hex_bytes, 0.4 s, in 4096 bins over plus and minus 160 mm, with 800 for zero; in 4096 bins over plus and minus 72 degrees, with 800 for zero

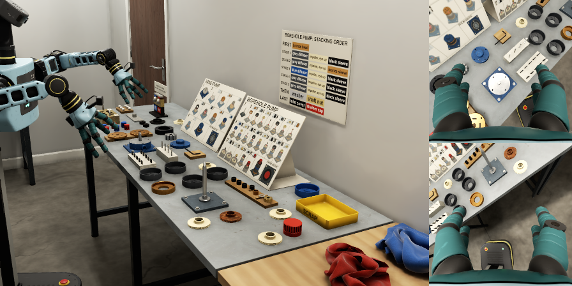R -339 446 1444, 57 80 19, -7 27 -96, 112, tips 19 -66 131, 19 66 131, -19 66 131, -19 -66 131. L -348 457 2135, 61 77 -20, -31 0 -95, 112, tips 19 66 131, 19 -66 131, -19 -66 131, -19 66 131. Base. Camera 708, 0 30 95, 100 0 0

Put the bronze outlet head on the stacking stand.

81D6D88CD8368315F0000800800800800800800800800800800800800800800800800800800000800800800800800800800800800800800800800800800
